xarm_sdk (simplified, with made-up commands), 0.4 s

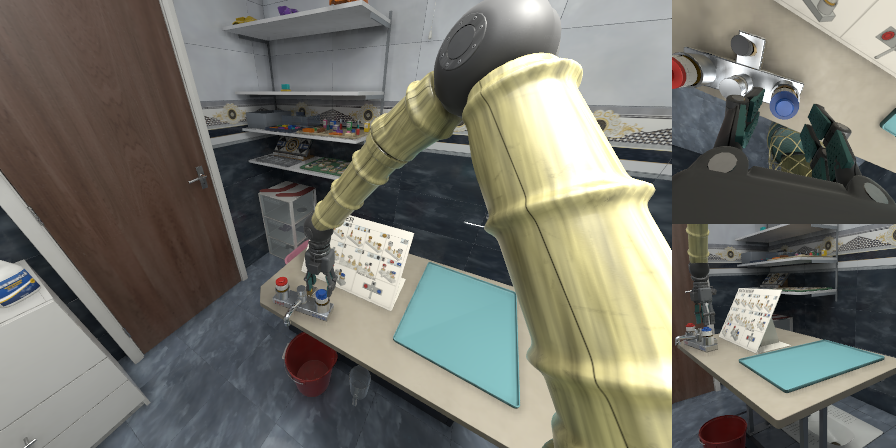R 685 49 140, 1 0 -100, -37 -93 -1, 60. Base. Camera 141 0 704, 86 0 -51, 0 -100 0
arm.set_servo_cartesian([684.5, 48.8, 140.3, -179.6, -0.4, -21.6])
arm.set_gripper_position(452)
base.move(0.0, 0.0, 0.0)

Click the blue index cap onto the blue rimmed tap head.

arm.set_servo_cartesian([656.4, 16.2, 220.8, -179.7, -0.3, -21.5])
